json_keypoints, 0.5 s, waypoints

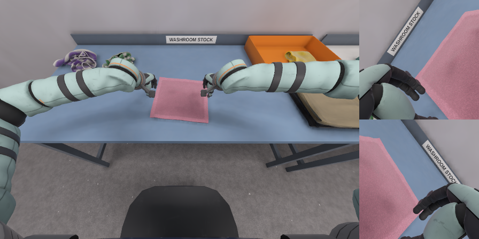R 567 -122 889, 12 -1 -99, 98 17 12, 37, tips 13 14 104, 18 64 105, 3 64 105. L 568 121 889, 12 2 -99, -96 27 -11, 37, tips 13 -14 105, 18 -64 105, 3 -64 105. Base. Head 0 46. Camera 184 0 1273, 52 0 -85, 0 -100 0
{"right": {"points": [552.7, -120.7, 1008.4, 538.9, -126.4, 885.9, 595.0, -116.9, 892.5], "thumb": [12.5, 14.4, 104.2], "index": [17.5, 64.4, 105.3], "middle": [3.2, 64.2, 105.0]}, "left": {"points": [553.8, 119.3, 1008.6, 540.9, 129.0, 886.3, 595.6, 113.8, 892.7], "thumb": [12.8, -14.3, 104.6], "index": [17.9, -64.3, 105.0], "middle": [3.4, -63.9, 104.9]}, "base": [0.0, 0.0, 0.000], "head": [-0.001, 0.801]}

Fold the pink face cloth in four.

{"right": {"points": [594.2, -124.3, 1011.8, 566.3, -128.6, 891.7, 622.9, -120.3, 891.9], "thumb": [12.5, 13.9, 104.4], "index": [17.4, 64.8, 105.5], "middle": [3.3, 64.9, 104.8]}, "left": {"points": [592.8, 125.6, 1012.9, 565.1, 128.8, 892.8, 621.6, 121.1, 893.1], "thumb": [12.7, -14.4, 104.6], "middle": [3.4, -63.8, 104.9]}}
